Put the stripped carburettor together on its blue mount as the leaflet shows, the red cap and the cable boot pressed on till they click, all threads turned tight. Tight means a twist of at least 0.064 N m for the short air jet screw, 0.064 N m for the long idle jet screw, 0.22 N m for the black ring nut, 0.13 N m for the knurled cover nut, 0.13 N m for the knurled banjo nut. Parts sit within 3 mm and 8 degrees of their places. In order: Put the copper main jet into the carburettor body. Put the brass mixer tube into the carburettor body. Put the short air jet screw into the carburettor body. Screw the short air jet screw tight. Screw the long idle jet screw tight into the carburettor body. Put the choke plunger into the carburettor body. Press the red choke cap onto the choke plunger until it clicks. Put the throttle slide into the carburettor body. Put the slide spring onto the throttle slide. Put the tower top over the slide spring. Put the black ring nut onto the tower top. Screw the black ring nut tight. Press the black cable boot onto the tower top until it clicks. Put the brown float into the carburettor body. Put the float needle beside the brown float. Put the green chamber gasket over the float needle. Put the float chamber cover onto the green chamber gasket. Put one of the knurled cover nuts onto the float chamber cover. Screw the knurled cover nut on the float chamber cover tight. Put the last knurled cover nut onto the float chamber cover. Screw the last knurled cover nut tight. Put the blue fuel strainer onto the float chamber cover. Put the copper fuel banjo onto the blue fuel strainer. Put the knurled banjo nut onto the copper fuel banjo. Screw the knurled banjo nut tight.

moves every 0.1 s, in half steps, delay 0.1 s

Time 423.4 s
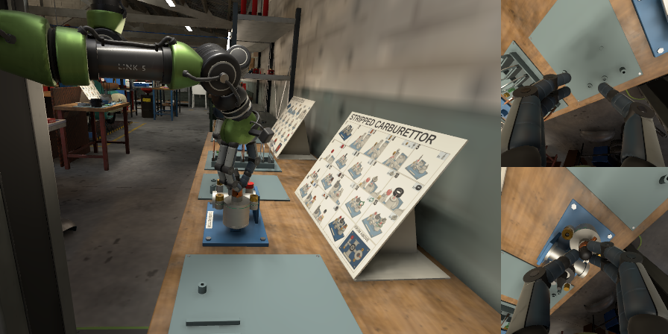C517 R496554395500600500435500424013t500483644i512514646m488514647e407489345 L487549468514597519443524421040t500529646i512472646m488472646e405489458

R496498500500402500500
R496500500500380500500
R496500500502368502500
R496498500502364502500
R496498500502362502500
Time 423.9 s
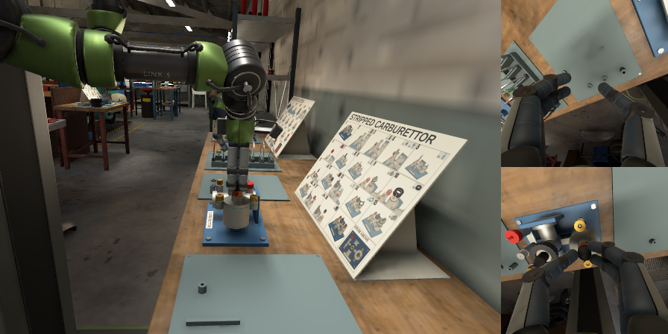C517 R496554395501600499520499402015t500482644i512514646m488514646e418489350 L488549468514597519443524421040t500529646i512472646m488472646e404489458

R496498500500362502500
R494498500500376502500t500497501i500497501m500496500
R496498500500420502500
R496500498i500496500m500499500
Rt500500501i500499499m500499499
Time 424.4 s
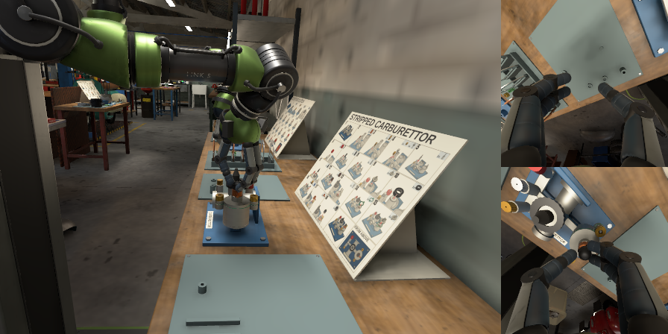C517 R496554395501600501583500444015t500480645i512512647m488513647e430488354 L488549468514597519443524421040t500529646i512472646m488472646e404489458

R496502500498512502500t500505498i500496498m500496498
R498502500498556502500t500510496i500492497m500492497
R498502500500600500500t500512495i500491496m500491496
R498500500500628500500t500509497i500492497m500491497
R498498500502636500500m500491497
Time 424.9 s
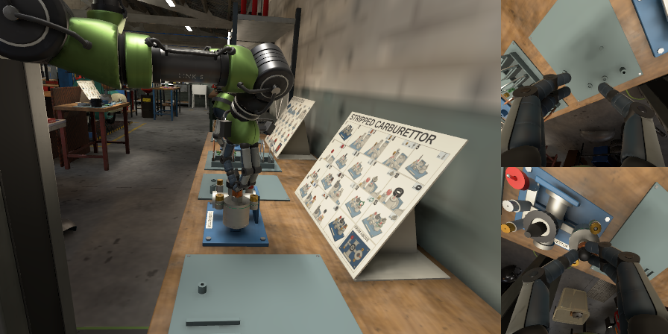C517 R496555395500600499546499411009t500484644i512509645m488511646e423489351 L488549468514597519443523421040t500529646i512472646m488472646e404489458

R498498500502638498500
R498498500500636498500
R500498500500630498500
R500498502502620498500
R500498502502584496500
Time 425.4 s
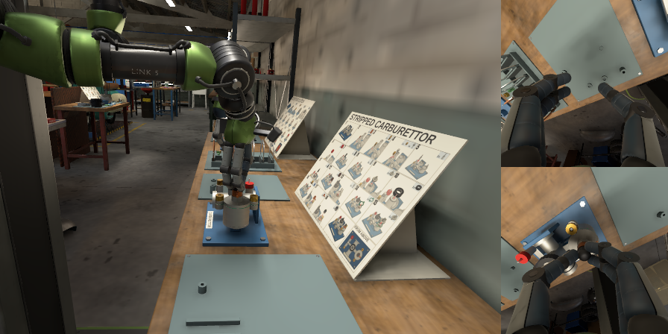C517 R496555395498600499447498415009t500483644i512509645m488511646e409489346 L487549468514597519443524421040t500529646i512472646m488472646e404489458

Rt500507497i500495498m500493497
R500496502t500502499i500498499m500497499
R500496502500498498500t500499500i500500499m500501500
R500496502500464498500t500498500i500501500m500501500
R498496500500426500500t500498500
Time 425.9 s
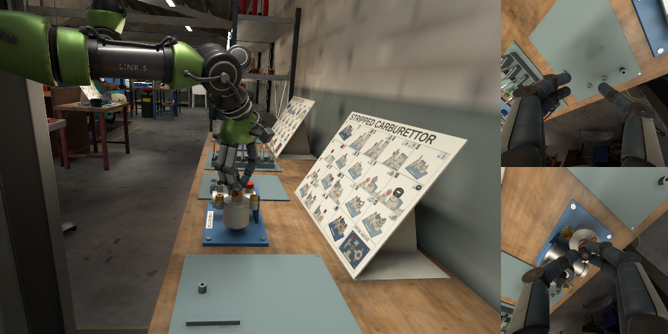C517 R496555395500600500437500422013t500482644i512512646m488513646e407489345 L488549468514597519443524421040t500529646i512472646m488472646e405489458

R498498500500394500500
R498498502500376500500
R498498502502366500500i500499499
R498498502502362500500
R498498500502362502500t500502500
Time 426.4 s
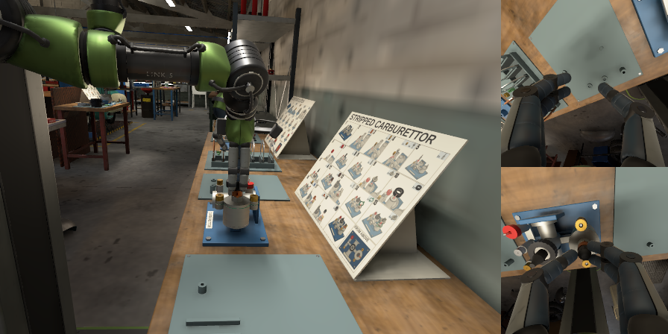C517 R496555395501600499526499403014t500481644i512512646m488513646e419489350 L488549468514597519443524421040t500529646i512472646m488472646e405489458

R496496500500362502500t500503500
R496496500500388502500t500501502i500502501
R496498500500434502500t500500501i500499500m500497499
R496502500t500505498i500495498m500494498
R496502500500494502500i500494498m500494498
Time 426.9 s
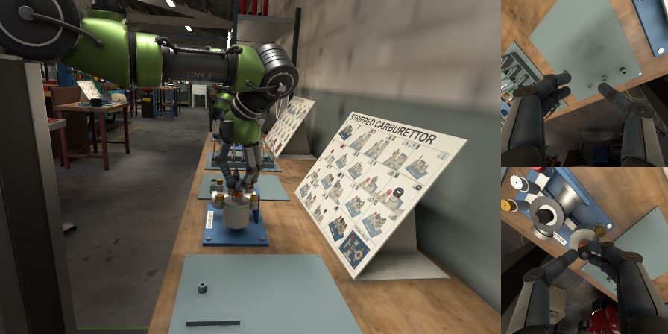C517 R496555395501600500583499444012t500483645i512512646m488512646e430488354 L488549468514597519443524421040t500529646i512472646m488472646e404489458

R496500500500524502500t500503498i500496499m500496499
R498500500500570500500t500503498i500495498m500495498
R498500500500612500500t500505498m500494498
R498500500500632500500t500506498i500495498m500492497
R498498500502638500500t500508497i500495498m500492497
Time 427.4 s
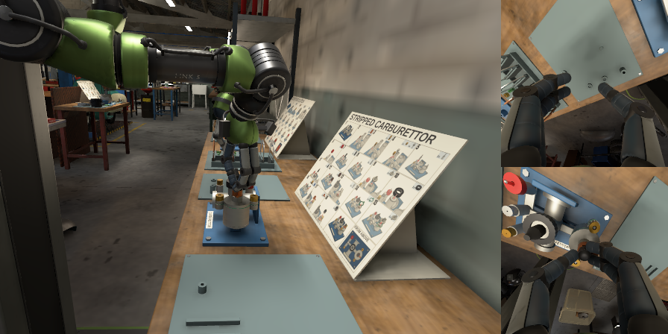C517 R496555395500600499540499408010t500483644i512510645m488511646e422489351 L488549468514597519443524421040t500529646i512472646m488472646e404489458

R500498500502638498500
R500498500502634498500i500494498m500491497
R500498500500628498500
R500498500502610496500
R502498502502570496500
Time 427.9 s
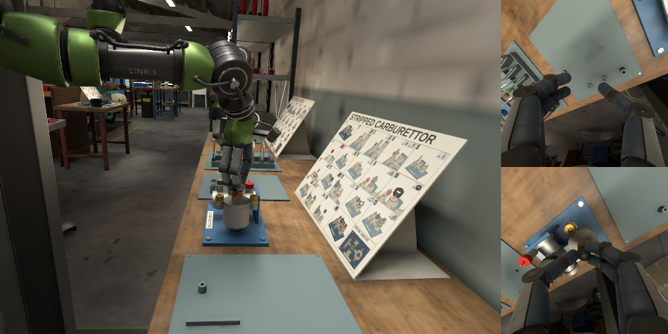C517 R496555395499600499443498418010t500483644i512510645m488511646e408489346 L487549468514597519443524421040t500529646i512472646m488472646e404489458

R502498502502532496500t500507498m500492497
hold
Rt500507498m500491496
hold
Rt500505499i500496499m500494498
R500496500t500501500i500499500m500498500
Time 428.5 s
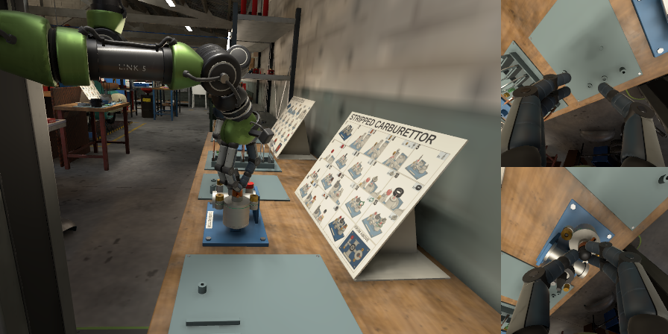C517 R496555395500600500432500427010t500484644i512510645m488511646e407488345 L487549468514597519443524421040t500529646i512472646m488472646e405489458

R500496500500488500500t500499500i500501500m500501500
R498496500500452500500t500498500i500501500m500501500
R498498500500414500500
R498498502500386500500i500500499
R498498502500372500500
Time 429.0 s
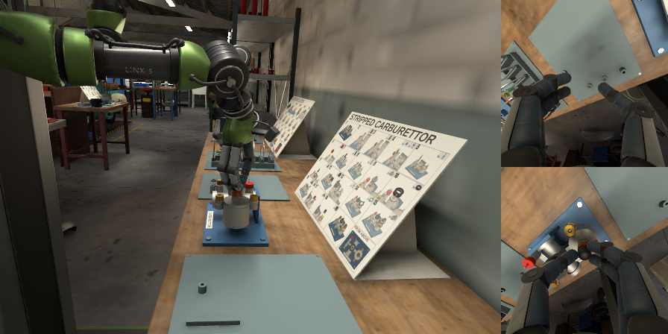C517 R496555395500600499470499405014t500481644i512512646m488513646e411489347 L487549468514597519443524421040t500529646i512472646m488472646e405489458

R498498502502366500500
R496498500502362500500
R496498500502362502500t500502500
R496498500500364502500t500500501i500500501m500498500
R496498500500400504500t500497501i500501501m500495500
